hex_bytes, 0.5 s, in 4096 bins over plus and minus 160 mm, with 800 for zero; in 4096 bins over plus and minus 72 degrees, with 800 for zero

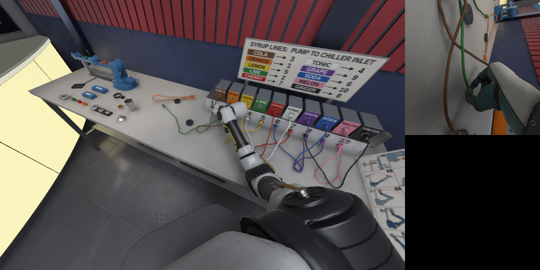R 123 560 644, 28 75 60, -91 0 42, 2, tips 15 35 124, 16 58 125, 7 45 63, -10 43 56, -22 42 51. Base. Head -25 48. Camera 600, 1 76 64, 100 -1 0

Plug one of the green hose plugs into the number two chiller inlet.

7A97FA84E7FC7B7803FFF800800800800800800800800800800800800800800800800800800800800
